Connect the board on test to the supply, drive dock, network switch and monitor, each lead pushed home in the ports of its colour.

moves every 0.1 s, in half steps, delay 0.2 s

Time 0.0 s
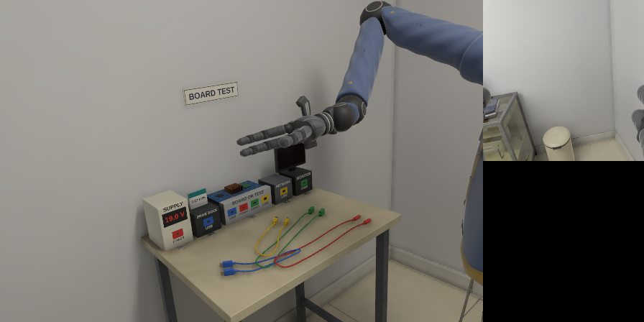C517 R508554461416507446449523583152t500408677i515590678m485590678e621483587

R501498496
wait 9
R501496498
R499488497e505494504
R499480496e503484503
R501470496e503474503
R501462496e505466504
R501452496e506458502
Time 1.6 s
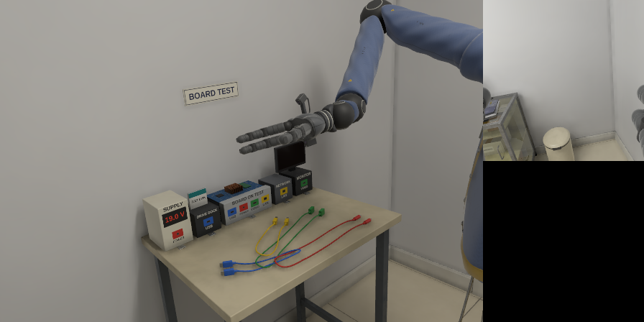C517 R508551461416507446449523583152t500408677i515590678m485590678e621479587

R501448496e510452501
R501448496e510454501
R499450496e510456503
R499456497e505462504
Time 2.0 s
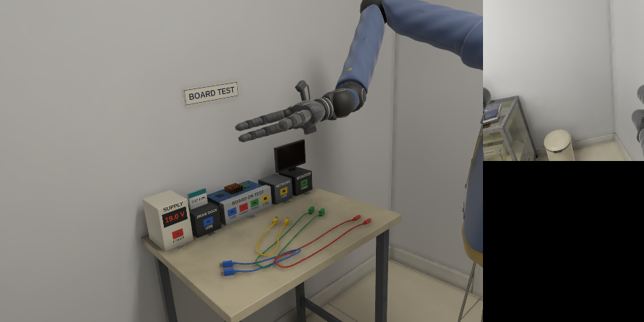C517 R508541461416507446449523583152t500408677i515590678m485590678e622469586

R501456498e505460504
R501454496e505458504
R501456496e505460504
R501456496e505462504
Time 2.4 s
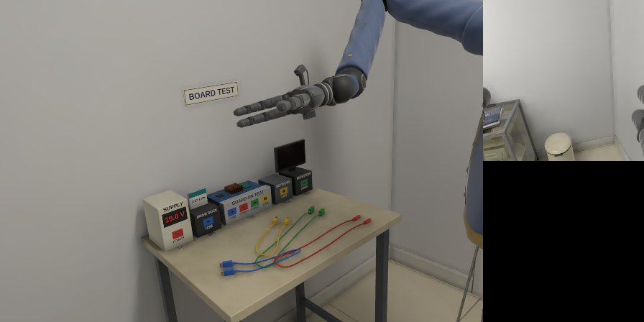C517 R508532461416507446449523583152t500408677i515590678m485590678e622460586

R499452496e507458504
R499454496e505460504
R501454496e505460504
R501454496e507458504
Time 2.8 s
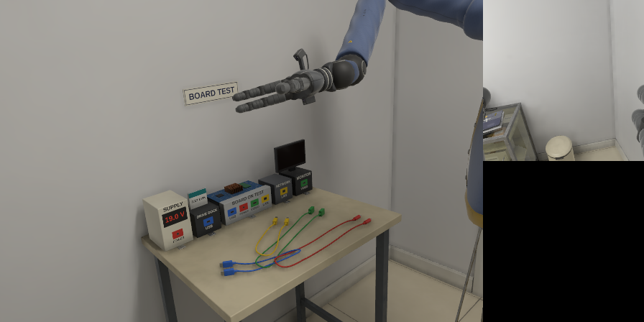C517 R508523461416507446449523583152t500408677i515590678m485590678e622451586

R501456496e505460504
R501456496e505460504
R499454496e505460504
R499456496e505462504
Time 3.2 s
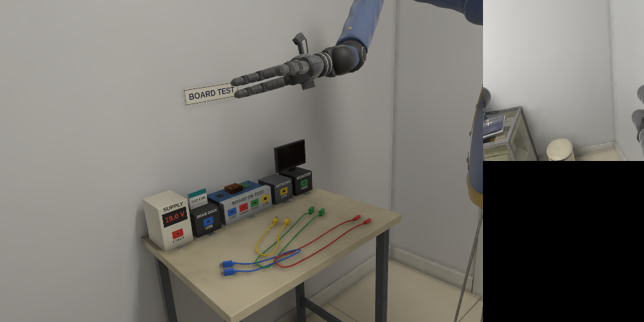C517 R508514461416507446449523583152t500408677i515590678m485590678e622441586

R501458496e505462504
R501456496e507460504
R501456496e507462504
R501458496e507462504
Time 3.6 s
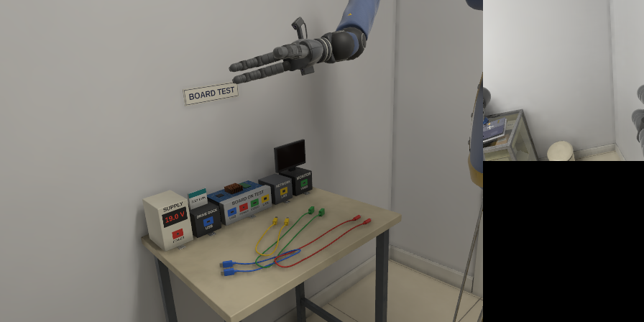C517 R508505461416507446449523583152t500408677i515590678m485590678e622433586

R501458496e505464504
R499454496e505460504
R499454496e505460504
R499462496e503466505
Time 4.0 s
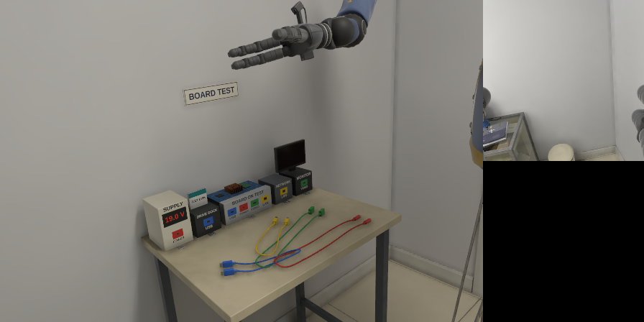C517 R508496461416507446449523583152t500408677i515590678m485590678e622424586

R501472496e500474506
R501480496e503484505
hold
hold
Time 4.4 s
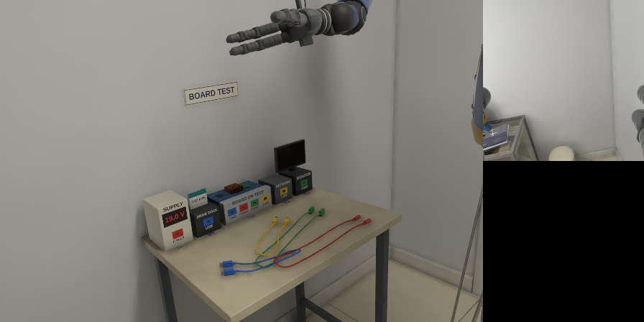C517 R508489461416507446449523583152t500408677i515590678m485590678e621417587

hold
B501505500
B504516499
B507530497
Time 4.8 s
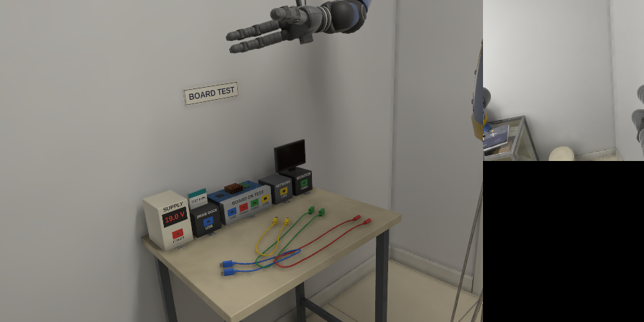C517 R508488461416507446449523583152t500408677i515590678m485590678e620417586

B510542495
B513552495
B515559495
R503496499 B515562495
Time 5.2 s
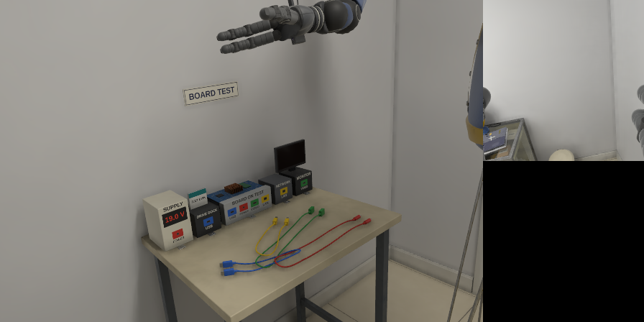C517 R498488453416507447449523583152t500408677i515590678m485590678e608417575

B515561494
B514556495
B512549496
B509539497
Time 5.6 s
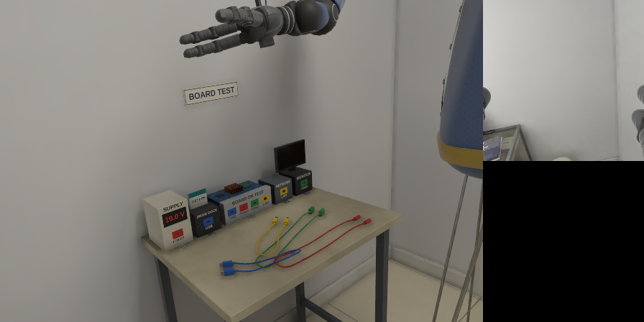C517 R479488438415507448451523584152t500408677i515590678m485590678e593417560

B506526498
B503512499
hold
hold
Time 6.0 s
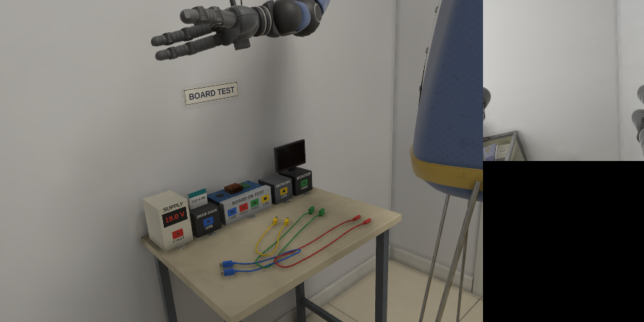C517 R468488430414507449451523584152t500408677i515590678m485590678e586417552

hold
hold
hold
hold
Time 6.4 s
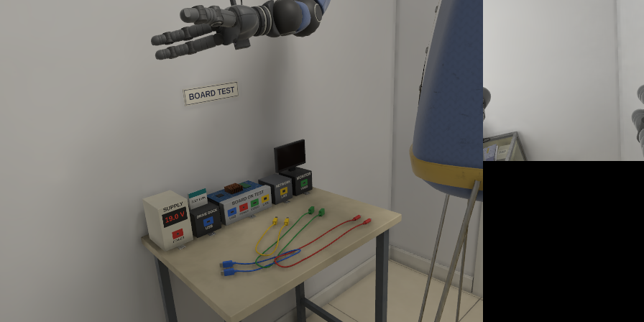C517 R469488432414507449451523584152t500408677i515590678m485590678e585417552

hold
hold
R507520504482504492500t500503500i500497500m500497500e516562528
R508542509464508482500t500512500i500489500m500489500e518602541
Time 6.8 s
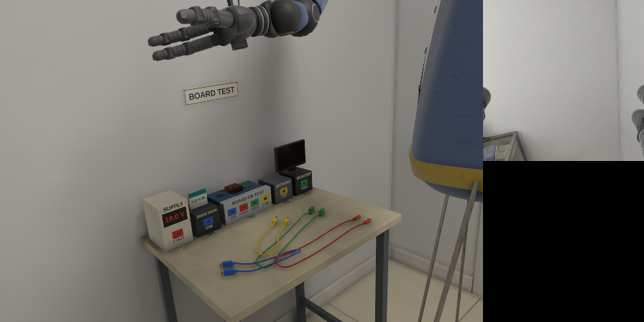C517 R468488430414507449451523584152t500408677i515590678m485590678e585417552

R508554513452512474500i500489500m500489500
R508552513446514472500t500510499i500490499m500490499
R510556509442514471500t500507499i500490499m500490499e506584521
R510558509440514471500t500506500i500489500m500489500e505580516
